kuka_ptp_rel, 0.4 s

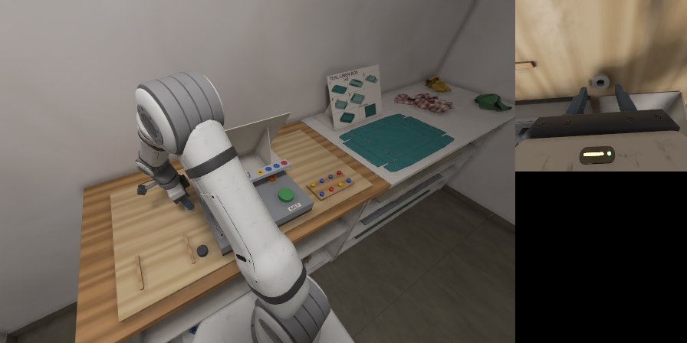R joints -18 31 108 -18 47 -60, 548 104 47, 1 -24 -97, 100 2 0, 52. Torso joints 504. Base. Camera -5 110 660, 64 -35 -69, -48 -88 0

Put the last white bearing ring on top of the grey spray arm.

PTP_REL {A1 -0.06, A2 1.56, A3 0.71, A4 -0.81, A5 -2.28, A6 0.67}
GRIP(29.3)
